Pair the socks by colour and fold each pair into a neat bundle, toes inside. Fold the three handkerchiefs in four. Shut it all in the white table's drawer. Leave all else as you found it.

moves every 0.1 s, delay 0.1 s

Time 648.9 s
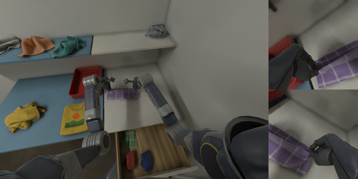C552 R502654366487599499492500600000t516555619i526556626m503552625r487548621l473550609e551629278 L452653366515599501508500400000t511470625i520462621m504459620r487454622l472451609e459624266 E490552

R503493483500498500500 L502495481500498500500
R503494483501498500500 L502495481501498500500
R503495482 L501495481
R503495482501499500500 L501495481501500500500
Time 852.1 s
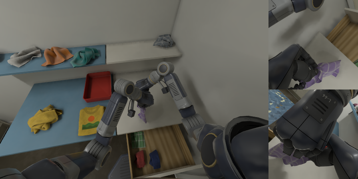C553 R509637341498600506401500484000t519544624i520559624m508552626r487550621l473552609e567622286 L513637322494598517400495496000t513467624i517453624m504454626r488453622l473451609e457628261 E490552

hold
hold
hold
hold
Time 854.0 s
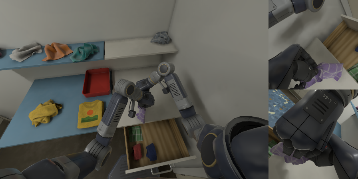C553 R512636340499600506402500482000t519544624i520559624m508552626r487550621l473552609e573621282 L517636321494598517400495495000t513467624i517453624m504454626r488453622l473451609e463627256 E490552

B447486501
B454488501
B464491500
B475494500
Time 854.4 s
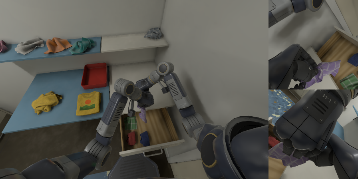C552 R513633339498600507402499482000t519544624i520559624m508552626r487550621l473552609e571618287 L518633320494598517400494495000t513467624i517453624m504454626r488453622l473451609e463624259 E490552

B490497500
hold
hold
hold
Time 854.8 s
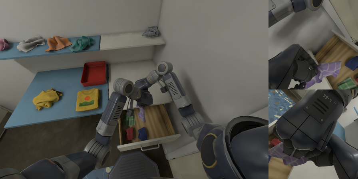C552 R508638346498600507402500481000t519544624i520559624m508552626r487550621l473552609e567622295 L512638327494598517400495494000t513467624i517453624m504454626r488453622l473451609e458629265 E490552

hold
hold
hold
hold
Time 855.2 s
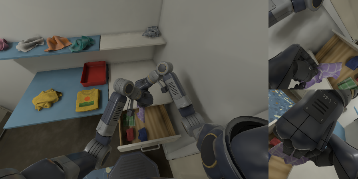C552 R511635343499600507401500483000t519544624i520559624m508552626r487550621l473552609e569620290 L516635324494598517400495496000t513467624i517453624m504454626r488453622l473451609e460626263 E490552

hold
hold
hold
hold
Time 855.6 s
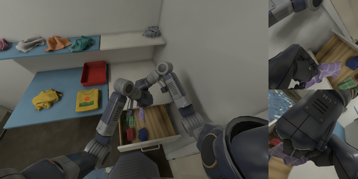C552 R511635343499600507401500483000t519544624i520559624m508552626r487550621l473552609e569620290 L516635324494598517400495496000t513467624i517453624m504454626r488453622l473451609e460626263 E490552

hold
hold
R499504499e502504498 L499504499e502502502
R499510499e502511498 L499510499e502509502
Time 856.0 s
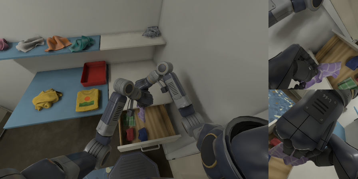C552 R511635343499600507401500483000t519544624i520559624m508552626r487550621l473552609e569620290 L516635324494598517400495496000t513467624i517453624m504454626r488453622l473451609e460626263 E490552

R499517499e502518498 L499518498e503516502
R499523499e502522497 L499523499e502520501
R499526499e501523496 L499526499e501521500
R499524499e501522497 L499524499e501520501
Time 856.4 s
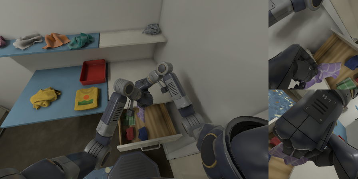C552 R510638342498600507402500481000t519544624i520559624m508552626r487550621l473552609e569622289 L515638323494598517400495495000t513467624i517453624m504454626r488453622l473451609e460628261 E490552

R499520499e502521498 L499521498e502519502
R499520499e502520498 L499520498e502519502
R499520499e502520498 L499521499e502518502
R499520499e502520498 L499520499e503518502
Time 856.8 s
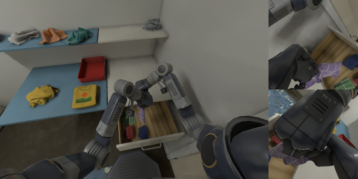C552 R509639343499600507402500482000t519544624i520559624m508552626r487550621l473552609e567622289 L513639324494598517400495496000t513467624i517453624m504454626r488453622l473451609e457629262 E490552

R499518499e502520499 L499518499e503518503
R499517499e502520500 L499517499e503518504
R499513499e502518502 L499513499e504517505
R499507499e502511501 L499507499e504509504
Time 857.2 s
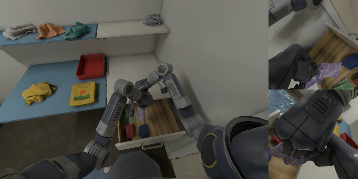C552 R511637342499600507401500483000t519544624i520559624m508552626r487550621l473552609e568621288 L515637323494598517400495496000t513467624i517453624m504454626r488453622l473451609e459628261 E490552

hold
hold
hold
hold
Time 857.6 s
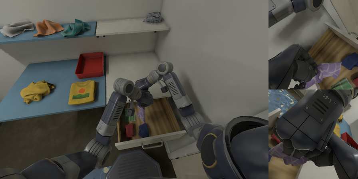C552 R510640342499600507402500482000t519544624i520559624m508552626r487550621l473552609e568625289 L515640323494598517400495495000t513467624i517453624m504454626r488453622l473451609e460631261 E490552

R500500499
hold
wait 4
R501502499 L501502498
R502504499 L503503498
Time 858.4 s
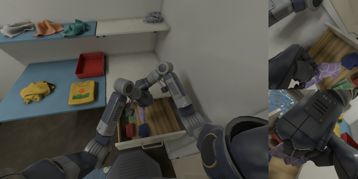C552 R510640342499600507402500482000t519544624i520559624m508552626r487550621l473552609e569625289 L515641323494598517400495495000t513467624i517453624m504454626r488453622l473451609e460631261 E490552

R504506498 L504505498
R505507498 L505506499
R506507498501500500500 L506508499
R507508499 L506508498
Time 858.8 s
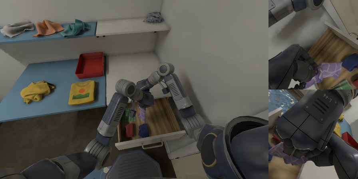C552 R512643341498600507402500482000t519544624i520559624m508552626r487550621l473552609e569626287 L517643323494598517400495495000t513467624i517453624m504454626r488453622l473451609e460632261 E490552

R507508499 L506508498
R506509498 L506508498
R506509498 L506509498
R506508498501501500500 L506509498
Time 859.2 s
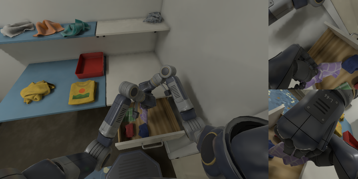C552 R516646341498600507402500482000t519544624i520559624m508552626r487550621l473552609e569628284 L520646322494598517400495495000t513467624i517453624m504454626r488453622l473451609e460632260 E490552

R506508498 L506509497
R506509498 L506508497
R506509498 L505508498
R505509498 L505509498
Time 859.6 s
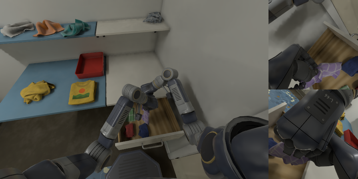C552 R519650341498600508401500483000t519544624i520559624m508552626r487550621l473552609e570629280 L523650322494598517400495495000t513467624i517453624m504454626r488453622l473451609e460632259 E490552

R505509498 L505509498
R505509497501500499500 L505509498
R505510497 L505510497500500499500
R504510497 L504510497
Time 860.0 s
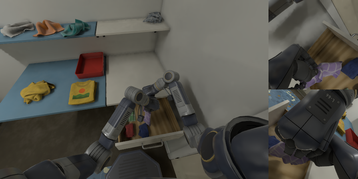C552 R521654340499600509401500483000t519544624i520559624m508552626r487550621l473552609e569631277 L526654321494598517400495495000t513467624i517453624m504454626r488453622l473451609e460633258 E490552

R504510498 L504510497
R504510498500500499500 L504510497
R505509497 L505510497500500499500
R506509497 L505509497
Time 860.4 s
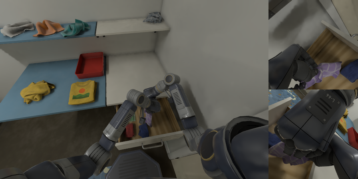C552 R524658339499600509401501483000t519544624i520559624m508552626r487550621l473552609e569632275 L528658321495598517400495495000t513467624i517453624m504454626r488453622l473451609e460633257 E490552

R506508498500500499500 L505508498
R506508498 L506508498501500499500
R507508499500500499500 L507507499501500498500
R507507499500500498500 L508507499500500498500
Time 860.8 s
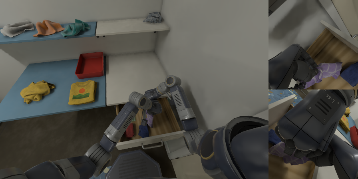C552 R527662339500600509401502483000t519544624i520559624m508552626r487550621l473552609e569633273 L531662320496598517400497495000t513467624i517453624m504454626r488453622l473451609e460633256 E490552

R508506499501500498500 L508506499500500498500
R509505499501500498500 L508505499500500498500
R509504500500500498500 L509504500501500498500
R509503501500500498500 L509503500501500498500
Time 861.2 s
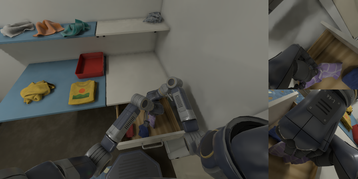C552 R531665339503600510402504483000t519544624i520559624m508552626r487550621l473552609e569633271 L535665320499599517400499495000t513467624i517453624m504454626r488453622l473451609e461633256 E490552

R509502501501500498500 L509503501500500498500
R509502501501500498500 L509502501500500498500
R509502501500500498500 L509502501500500498500
R510501501500500498500 L510502500500500498500
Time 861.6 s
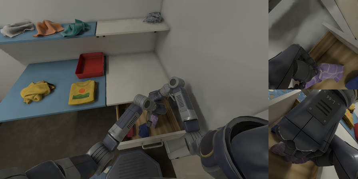C552 R535666340506599510402507483000t519544624i520559624m508552626r487550621l473552609e570633271 L539666321501598517400502495000t513467624i517453624m504454626r488453622l473451609e462633257 E490552

R510501501 L509501500
R508501501500500498500 L508501500500500499500
R506501500 L507500500501500498500
R505500500 L505500500
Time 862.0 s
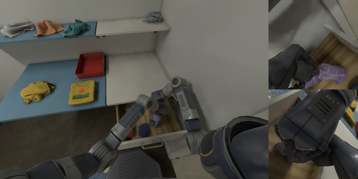C552 R540667340508599510402510483000t519544624i520559624m508552626r487550621l473552609e571632271 L544667321503598517400504495000t513467624i517453624m504454626r488453622l473451609e464631259 E490552

hold
R500500499
hold
hold
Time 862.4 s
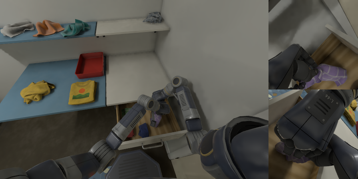C552 R541667341508599510402510483000t519544624i520559624m508552626r487550621l473552609e571632272 L545667322504598518400505496000t513467624i517453624m504454626r488453622l473451609e464631259 E490552

hold
hold
L499500500
R499500500
hold
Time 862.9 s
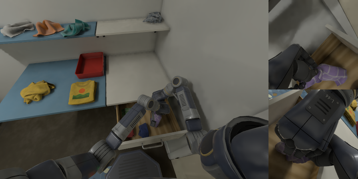C552 R541667341509599510402510483000t519544624i520559624m508552626r487550621l473552609e571632272 L545667322505598518400505496000t513467624i517453624m504454626r488453622l473451609e465631259 E490552

L499501499
hold
hold
hold
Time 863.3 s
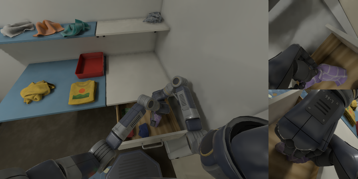C552 R541667341509599510402510483000t519544624i520559624m508552626r487550621l473552609e571632272 L545667322505598518400505496000t513467624i517453624m504454626r488453622l473451609e465631259 E490552

hold
R500502499 L500500499
R502503499 L502501499
R503504500 L504502500
R504504500 L504502500
R506502500501500499500 L505502500
